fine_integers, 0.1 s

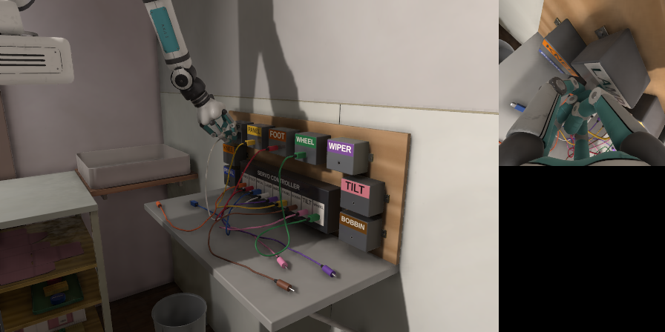R 658 228 223, 59 -2 -81, -2 -100 0, 15, tips 0 -6 141, -20 6 98, 9 19 150, -12 16 146, 10 3 129. Base. Camera 85 -833 415, 51 83 -24, 85 -53 -2
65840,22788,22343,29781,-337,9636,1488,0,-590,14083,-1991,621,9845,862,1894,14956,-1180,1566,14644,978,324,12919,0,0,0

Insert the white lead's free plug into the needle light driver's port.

65728,22739,22401,29778,-306,9629,2,0,3,13692,-1985,614,9872,1024,1197,14799,-482,859,14163,948,283,13007,-11,1,0
